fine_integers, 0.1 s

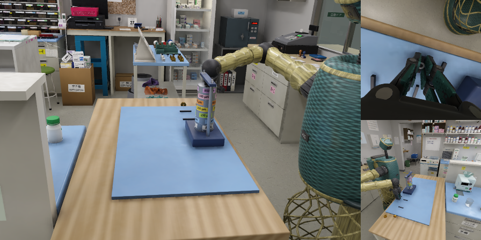R 516 -391 33, 1 0 -100, -10 99 0, 11. Base. Camera 707 1055 581, -4 -93 -37, -100 3 4
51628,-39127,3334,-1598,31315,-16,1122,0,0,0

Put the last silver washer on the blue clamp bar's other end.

51622,-39136,3320,-1604,31314,-16,786,-4,0,-2
